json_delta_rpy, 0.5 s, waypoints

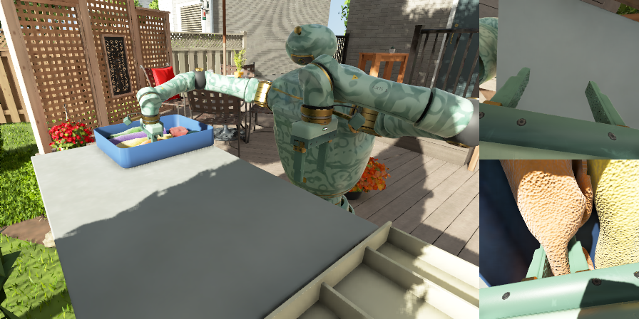R 591 -419 826, 0 -11 -99, 1 -99 11, 22. L 479 268 956, 0 1 -100, 100 6 0, 80. Base. Camera 975 620 1232, -58 -72 -39, -78 62 1

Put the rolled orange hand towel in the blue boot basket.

{"right": {"position": {"x": 0.7, "y": 1.8, "z": -0.8}, "rotation": {"roll": 0.0, "pitch": -0.1, "yaw": 0.2}, "grip": 0.51}, "left": {"position": {"x": 0.2, "y": 0.3, "z": 0.2}}, "base": {"forward": 0.0, "left": -0.5, "turn_left": 0.0}}
